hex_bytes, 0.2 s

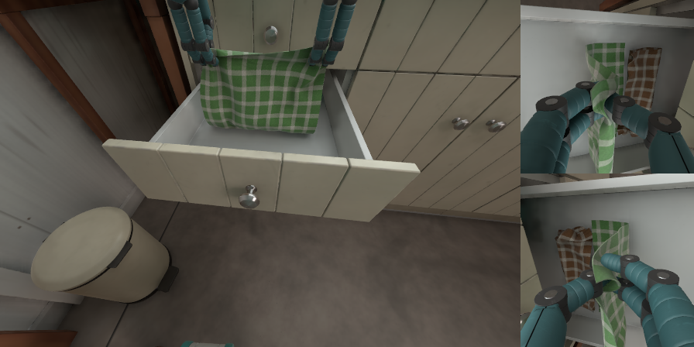R 106 94 359, 4 97 26, -10 26 -96, 0, tips 0 -2 145, 12 2 146, -12 0 147. L -99 100 383, 4 97 26, 13 -26 96, 0, tips 0 2 144, 12 -2 146, -12 -2 146. Base. Head 7 49. Camera 895, 0 75 66, 100 0 0

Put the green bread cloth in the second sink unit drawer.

8007A987F8277F9800FFF8008008008008008008008008007FC85E8867C68097FDFFF800800800800800800800800800800800800800800
